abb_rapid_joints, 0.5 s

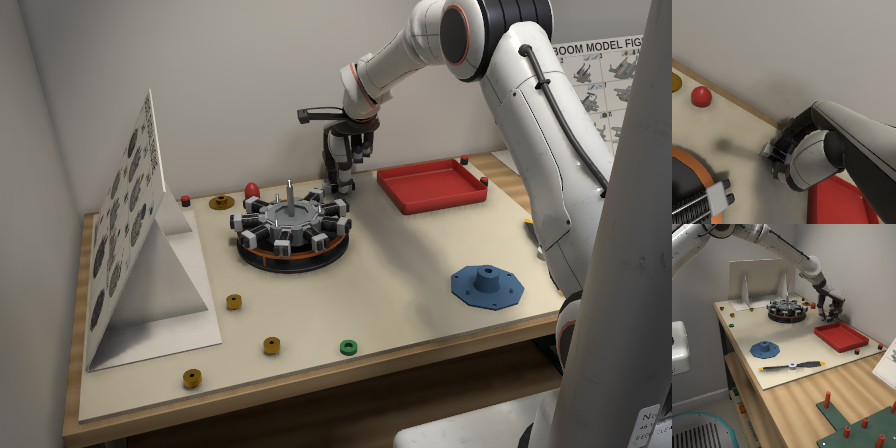R joints -2 48 72 -18 27 9, 860 34 33, 0 0 -100, 100 -9 0, 22, tips 22 46 176, 34 88 178, 9 89 177, -14 57 93, -30 56 84. Torso joints 508. Base. Camera -248 370 628, 82 -24 -52, -29 -96 -2
MoveAbsJ [-2.1,47.7,72.4,-18.2,26.8,9.4], vmax, fine, tool0;
g_MoveTo 21.8;
Set_thumb [21.6,45.5,175.9];
Set_index [33.9,88.1,177.6];
Set_middle [8.9,89.1,177.3];
Set_ring [-14.1,57.3,93.4];
Set_little [-30.5,55.5,84.2];
Set_torso [507.9];
Set_base [0.0,0.0,0.0];

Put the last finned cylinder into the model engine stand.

MoveAbsJ [-2.2,46.0,72.0,-18.0,29.2,7.9], vmax, fine, tool0;
g_MoveTo 3.6;
Set_thumb [24.6,75.5,164.8];
Set_index [30.9,73.1,172.6];
Set_middle [7.9,75.1,171.3];
Set_ring [-14.0,58.2,85.2];
Set_little [-29.1,56.8,77.2];
